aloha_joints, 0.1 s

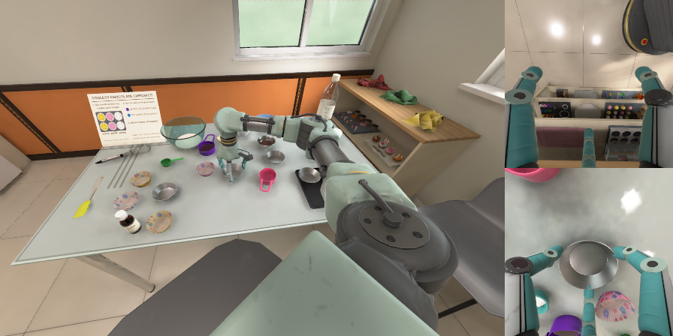R joints 73 48 -75 89 115 -111 -2, 532 -315 23, 0 0 -100, 22 98 0, 81, tips 0 -51 146, 41 24 147, -41 24 147. L joints 93 132 -82 114 -132 125 -153, 67 622 140, 0 0 -100, -1 -100 0, 142, tips 0 82 147, 71 -41 147, -71 -41 147. Torso joints 268. Base. Head -40 45. Camera 85 -51 547, 54 -46 -70, -64 -77 0
[1.626, 2.312, -1.427, 1.987, -2.296, 2.181, -2.667, 1.00, 0.000, 0.082, 0.147, 0.071, -0.041, 0.147, -0.071, -0.041, 0.147, 1.266, 0.841, -1.315, 1.552, 1.999, -1.936, -0.036, 0.57, 0.000, -0.051, 0.146, 0.041, 0.024, 0.147, -0.041, 0.024, 0.147, 0.268, 0.000, 0.000, 0.000, -0.698, 0.781]

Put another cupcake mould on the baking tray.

[1.626, 2.312, -1.427, 1.987, -2.296, 2.181, -2.667, 1.00, 0.000, 0.082, 0.147, 0.071, -0.041, 0.147, -0.071, -0.041, 0.147, 1.293, 0.845, -1.320, 1.559, 2.029, -1.959, -0.020, 0.46, 0.000, -0.049, 0.146, 0.038, 0.022, 0.147, -0.038, 0.022, 0.147, 0.268, 0.000, 0.000, 0.000, -0.697, 0.780]
